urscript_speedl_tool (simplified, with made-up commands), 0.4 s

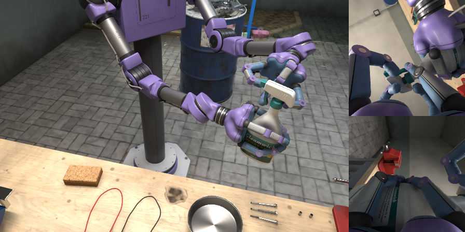R 320 535 533, 84 3 -54, -36 -71 -61, 9, tips 0 -19 175, 5 -4 174, -4 9 175, -17 2 173. L 252 423 585, -58 21 -79, -18 91 37, 19, tips 0 4 181, 35 0 132, 0 -34 132, -34 0 132. Camera 712, 0 64 77, 100 0 0

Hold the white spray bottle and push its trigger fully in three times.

right: speedl(in_tool([0.000, 0.000, 0.000, 0.00, 0.00, 0.00]), a=5)
right: rq_move(255)
right: set_thumb([0.000, 0.000, 0.000])
right: set_index([0.000, 0.000, 0.000])
right: set_middle([0.000, 0.000, 0.000])
right: set_ring([0.000, 0.000, 0.000])
left: speedl(in_tool([0.106, 0.048, -0.009, 0.00, 0.00, 0.00]), a=5)
left: rq_move(246)
left: set_thumb([0.000, -0.009, -0.006])
left: set_index([0.000, 0.000, 0.000])
left: set_middle([0.000, 0.000, 0.000])
left: set_ring([0.000, 0.000, 0.000])
